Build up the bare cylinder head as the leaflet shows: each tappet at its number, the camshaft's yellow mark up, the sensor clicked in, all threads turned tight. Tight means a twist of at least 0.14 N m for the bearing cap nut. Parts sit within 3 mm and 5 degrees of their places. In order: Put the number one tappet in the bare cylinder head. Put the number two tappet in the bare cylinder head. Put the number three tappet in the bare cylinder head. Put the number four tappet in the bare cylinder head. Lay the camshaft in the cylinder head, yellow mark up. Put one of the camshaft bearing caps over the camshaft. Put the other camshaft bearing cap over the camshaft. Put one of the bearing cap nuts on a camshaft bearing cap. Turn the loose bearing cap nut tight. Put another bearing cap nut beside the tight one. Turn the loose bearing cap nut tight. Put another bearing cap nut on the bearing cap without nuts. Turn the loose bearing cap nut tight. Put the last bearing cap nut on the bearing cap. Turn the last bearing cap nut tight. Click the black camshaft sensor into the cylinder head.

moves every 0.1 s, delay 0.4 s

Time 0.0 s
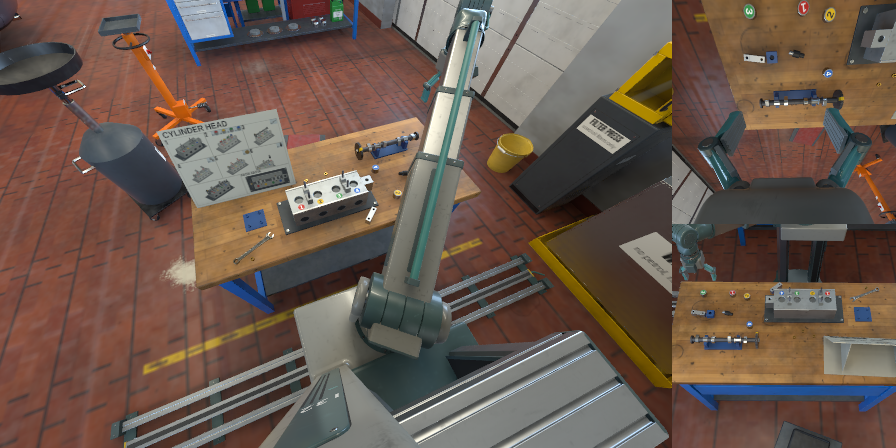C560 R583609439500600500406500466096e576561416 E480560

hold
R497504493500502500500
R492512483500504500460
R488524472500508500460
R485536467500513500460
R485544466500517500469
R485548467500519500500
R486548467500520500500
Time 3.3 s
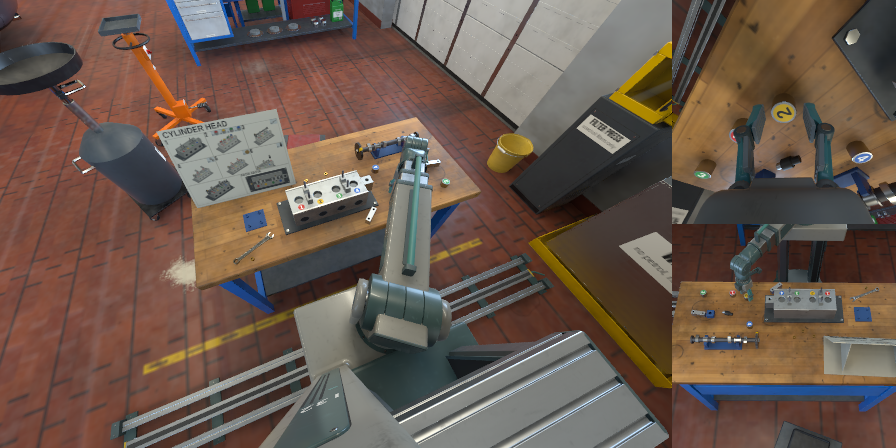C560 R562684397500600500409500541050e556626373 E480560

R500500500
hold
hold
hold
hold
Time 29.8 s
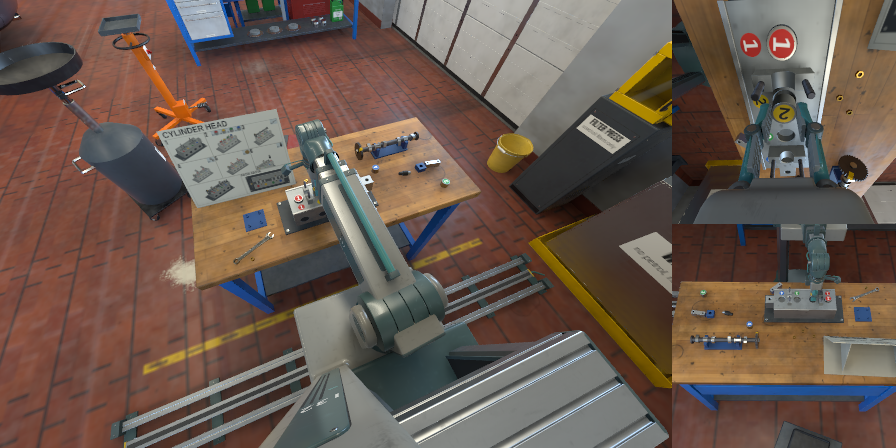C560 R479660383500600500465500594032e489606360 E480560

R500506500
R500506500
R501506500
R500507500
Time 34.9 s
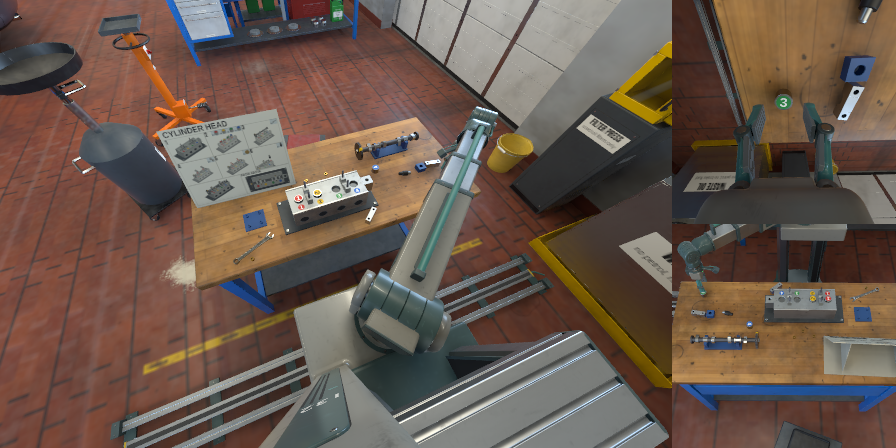C560 R614670412500600500465500594050e601614391 E480560

R499515501
R499529501
R499534501
R500529500
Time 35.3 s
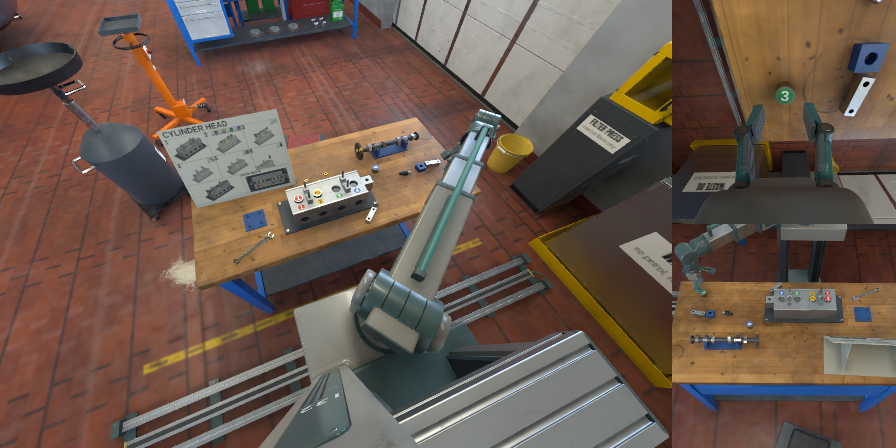C560 R617672413500600500465500594050e604616391 E480560

R500517500
R500510500
hold
hold
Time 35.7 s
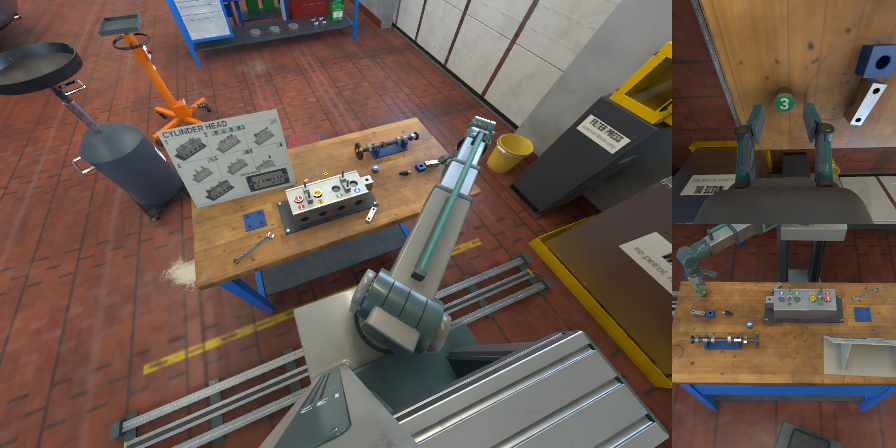C560 R617680413500600500465500594050e604622392 E480560

hold
R500500500500500500473
hold
hold
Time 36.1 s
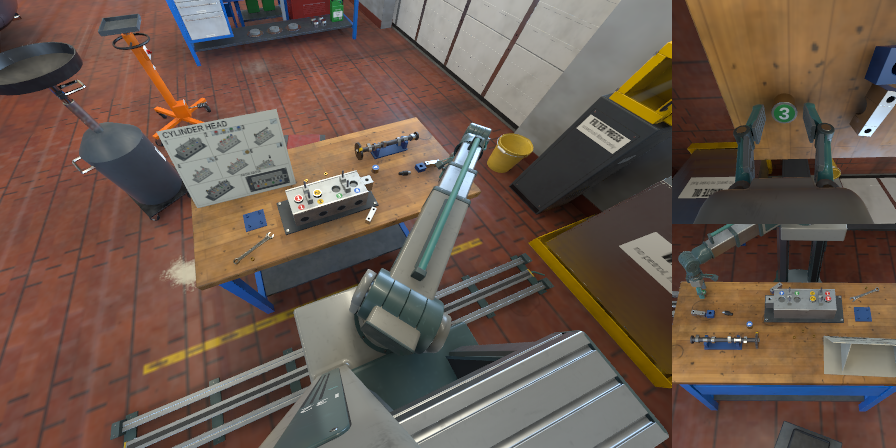C560 R617685413500600500465500594050e604626392 E480560

hold
hold
hold
hold
hold
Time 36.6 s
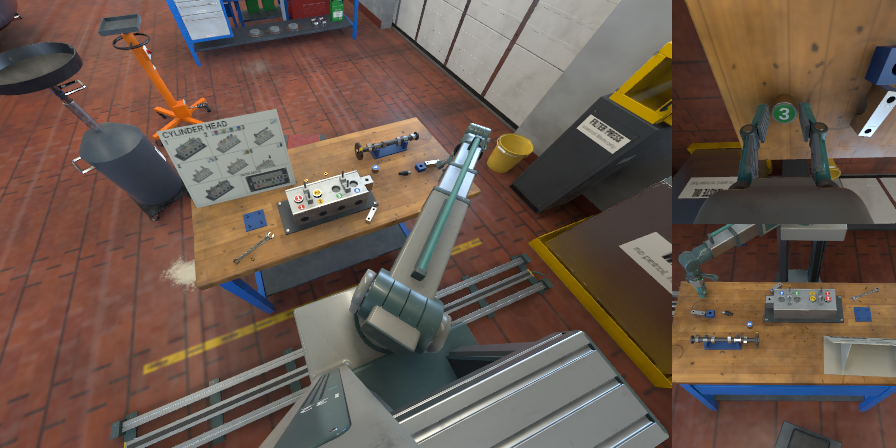C560 R617685413500600500465500594034e604626392 E480560

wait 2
R489485498
R477471496
R461465492
R449471490
R442477489
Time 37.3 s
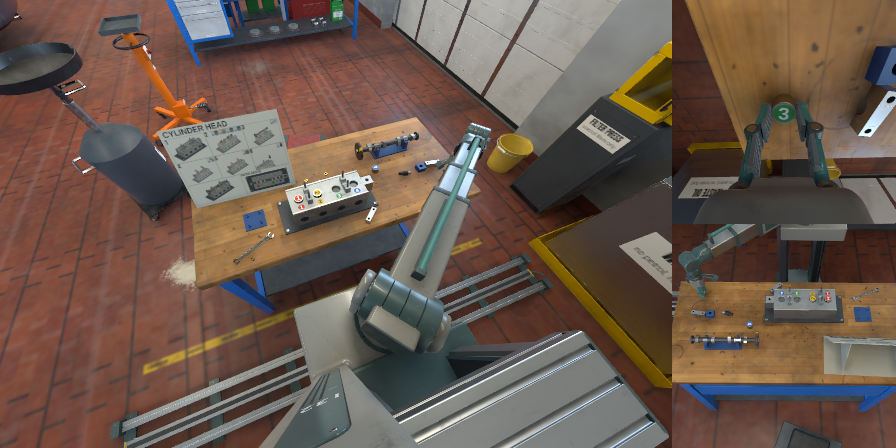C560 R617684413500600500465500594032e604626392 E480560

R439479488
R439479488
R439480488
R440480488
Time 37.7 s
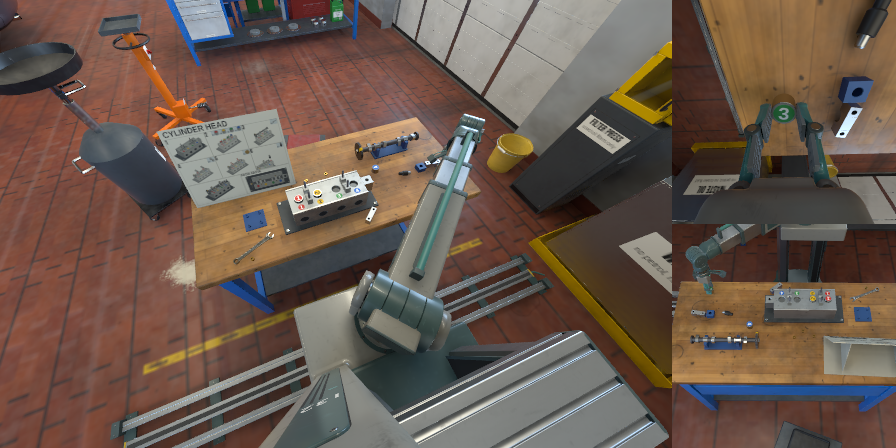C560 R603674410500600500465500594032e594618389 E480560

R439480488
R439479488
R439479488
R440480488
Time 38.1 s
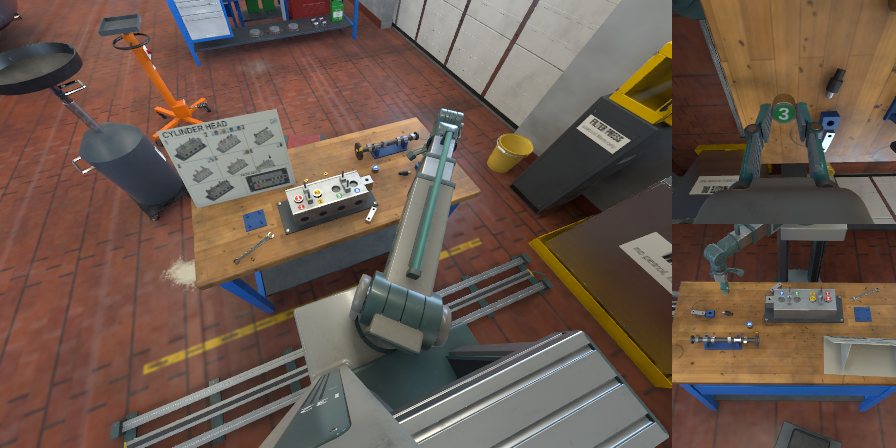C560 R582666406500600500465500594032e575612384 E480560

R440480488
R439480488
R439480488
R439480488
